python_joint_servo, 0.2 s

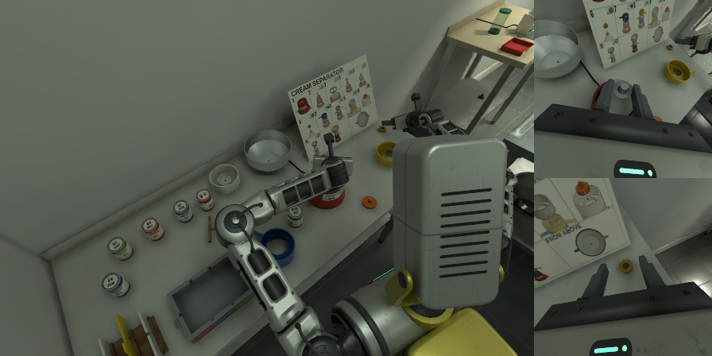R joints 63 64 -55 62 -104 42 -1, 630 -546 77, 78 -7 -63, -9 -100 0, 55. L joints 107 11 -94 101 -122 59 69, 494 -123 194, 65 -47 -60, -58 -81 1, 31. Torso joints 296. Base. Camera 22 306 873, 58 -24 -78, -45 -89 -6
right.servo_j([1.104, 1.120, -0.966, 1.087, -1.816, 0.741, -0.012])
right.gripper.move(0.055)
left.servo_j([1.861, 0.201, -1.640, 1.768, -2.134, 1.023, 1.203])
left.gripper.move(0.031)
torso.move(0.296)
base.move(0.000, 0.000, 0.000)

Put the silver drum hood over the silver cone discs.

left.servo_j([1.853, 0.200, -1.645, 1.771, -2.146, 1.021, 1.209])
left.gripper.move(0.000)
